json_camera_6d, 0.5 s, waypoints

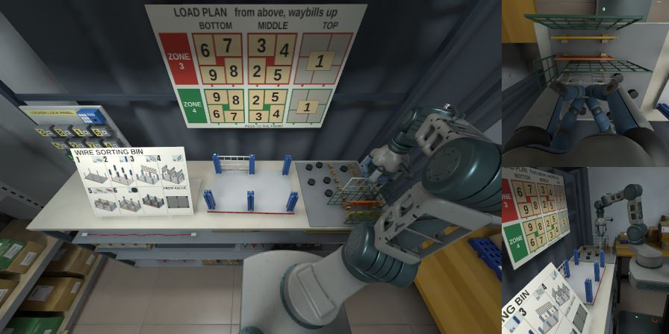R 476 44 660, 1 65 76, -71 -53 47, 5, tips 0 -11 156, 11 0 157, 0 13 156, -13 0 156. Base. Camera 1552, 0 -65 -76
{"arm": {"position": [0.476, 0.044, 0.660], "rotation": [-0.708, 0.541, -0.454, -0.706, -0.531, 0.469], "gripper": 0.005, "thumb": [0.000, -0.011, 0.156], "index": [0.011, 0.000, 0.157], "middle": [0.000, 0.013, 0.156], "ring": [-0.013, 0.000, 0.156]}, "base": [0.000, 0.000, 0.000]}

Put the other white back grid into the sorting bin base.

{"arm": {"position": [0.389, -0.020, 0.636], "rotation": [-0.718, 0.548, -0.428, -0.694, -0.525, 0.492], "gripper": 0.000, "thumb": [0.000, 0.001, 0.149], "index": [-0.008, 0.000, 0.145], "middle": [0.000, -0.005, 0.145], "ring": [0.006, 0.000, 0.145]}, "base": [0.000, 0.000, 0.000]}
